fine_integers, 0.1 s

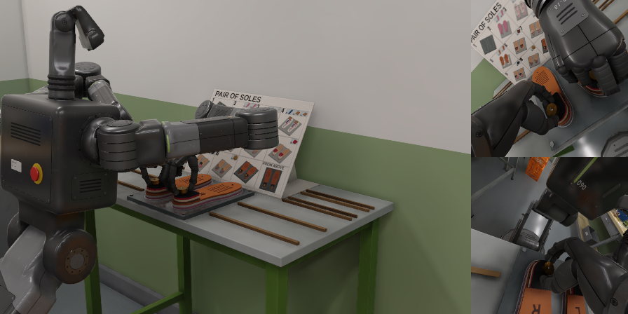R 351 -69 66, 0 0 -100, -97 26 0, 33, tips 15 23 124, 24 71 125, 6 71 125, -10 40 66, -21 39 59. L 351 61 64, 0 1 -100, -100 9 0, 28, tips 17 -28 124, 24 -70 125, 6 -71 125, -10 -40 63, -21 -39 57. Base. Camera -689 -1274 582, 70 67 -26, 69 -72 -1
35081,-6877,6566,-19132,24887,-42,3329,1457,2251,12404,2355,7055,12506,600,7105,12490,-983,4011,6566,-2100,3927,5930,35052,6122,6433,-21208,23142,129,2779,1744,-2787,12361,2366,-7039,12544,633,-7094,12539,-987,-4031,6339,-2139,-3928,5679,0,0,0

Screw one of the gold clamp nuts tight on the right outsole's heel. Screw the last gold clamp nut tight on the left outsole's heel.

35107,-6938,6568,-19029,24977,-33,2556,1458,2646,12404,2355,6655,12506,600,6715,12491,-991,4009,6577,-2157,3982,5902,35085,5910,6533,-21112,23239,3,2502,1544,-2487,12461,2367,-6577,12545,634,-6623,12540,-989,-4039,6581,-2139,-3855,5919,7,15,3
